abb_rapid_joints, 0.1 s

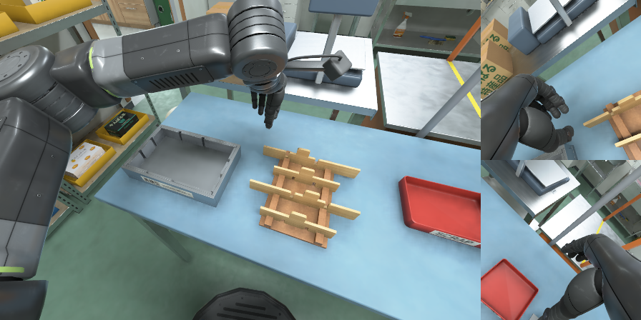R joints 131 83 -72 106 -88 102 -157, 400 -437 302, 0 0 -100, 100 0 0, 96, tips 15 -12 123, 21 106 124, 4 106 125, -13 107 122, -28 104 102. L joints 109 21 -81 103 66 -89 72, 521 -2 159, 0 0 -100, -99 16 0, 19, tips 15 -29 124, 21 -63 126, 4 -64 125, -12 -64 122, -28 -67 109. Torso joints 176. Base. Camera 162 10 450, 62 11 -78, 14 -99 -3
T_ROB_R: MoveAbsJ [130.5,83.1,-71.9,105.7,-87.5,101.6,-157.3], vmax, fine, tool0;
T_ROB_R: g_MoveTo 96.0;
T_ROB_R: Set_thumb [15.0,-12.1,123.1];
T_ROB_R: Set_index [21.1,105.7,124.2];
T_ROB_R: Set_middle [4.0,106.3,125.3];
T_ROB_R: Set_ring [-12.5,106.7,121.6];
T_ROB_R: Set_little [-28.1,104.4,102.2];
T_ROB_L: MoveAbsJ [109.0,21.4,-80.7,103.4,65.8,-89.1,71.6], vmax, fine, tool0;
T_ROB_L: g_MoveTo 19.2;
T_ROB_L: Set_thumb [15.2,-29.4,124.3];
T_ROB_L: Set_index [20.9,-63.3,125.5];
T_ROB_L: Set_middle [4.1,-64.0,125.4];
T_ROB_L: Set_ring [-12.4,-64.4,121.7];
T_ROB_L: Set_little [-27.7,-66.6,109.2];
Set_torso [175.8];
Set_base [0.0,0.0,0.0];

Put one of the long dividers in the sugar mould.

T_ROB_R: MoveAbsJ [130.7,83.0,-71.8,105.7,-87.5,101.8,-157.2], vmax, fine, tool0;
T_ROB_R: Set_thumb [14.9,-12.0,123.1];
T_ROB_L: MoveAbsJ [107.5,15.2,-83.0,100.4,63.1,-87.5,73.9], vmax, fine, tool0;
T_ROB_L: g_MoveTo 19.1;
T_ROB_L: Set_thumb [15.2,-29.3,124.6];
T_ROB_L: Set_index [20.9,-63.6,125.7];
T_ROB_L: Set_middle [4.1,-63.9,125.5];
T_ROB_L: Set_ring [-12.5,-64.8,121.7];
T_ROB_L: Set_little [-27.6,-66.4,109.2];
Set_torso [174.8];
Set_base [0.2,0.0,0.0];
